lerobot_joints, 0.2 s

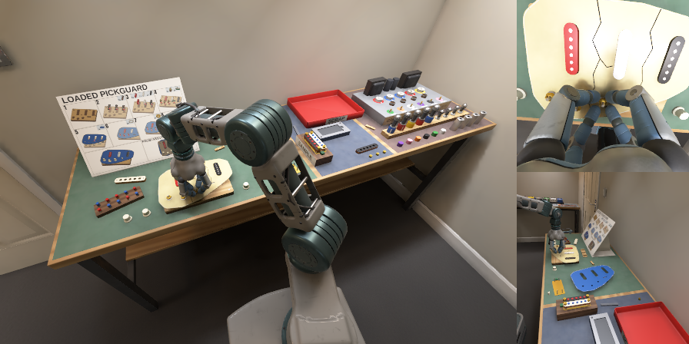R joints 11 -52 28 89 0 63 162, 548 246 44, 0 0 -100, -52 -86 0, 20, tips 0 -19 157, 19 0 157, 0 19 157, -19 0 157. Torso joints 475. Base. Head -13 47. Camera 17 144 647, 67 -16 -73, -23 -97 0
{"j1.pos": 11.0, "j2.pos": -51.5, "j3.pos": 28.0, "j4.pos": 88.7, "j5.pos": 0.0, "j6.pos": 63.2, "j7.pos": 161.6, "grip.pos": 12, "thumb_x.pos": 0.0, "thumb_y.pos": -19.5, "thumb_z.pos": 157.0, "index_x.pos": 19.1, "index_y.pos": 0.0, "index_z.pos": 157.0, "middle_x.pos": 0.0, "middle_y.pos": 19.4, "middle_z.pos": 157.0, "ring_x.pos": -19.4, "ring_y.pos": 0.0, "ring_z.pos": 156.9, "t1.pos": 474.8, "forward.pos": 0.0, "left.pos": 0.0, "turn_left.pos": 0.0, "pan.pos": -13.2, "tilt.pos": 46.6}

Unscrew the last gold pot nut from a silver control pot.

{"j1.pos": 11.0, "j2.pos": -51.5, "j3.pos": 28.4, "j4.pos": 88.8, "j5.pos": 0.1, "j6.pos": 62.9, "j7.pos": 161.3, "grip.pos": 13, "thumb_x.pos": 0.0, "thumb_y.pos": -17.9, "thumb_z.pos": 158.2, "index_x.pos": 17.9, "index_y.pos": 0.0, "index_z.pos": 157.9, "middle_x.pos": 0.0, "middle_y.pos": 17.8, "middle_z.pos": 158.1, "ring_x.pos": -18.1, "ring_y.pos": 0.0, "ring_z.pos": 158.0, "t1.pos": 474.5, "forward.pos": 0.0, "left.pos": 0.0, "turn_left.pos": 0.0, "pan.pos": -13.2, "tilt.pos": 46.6}
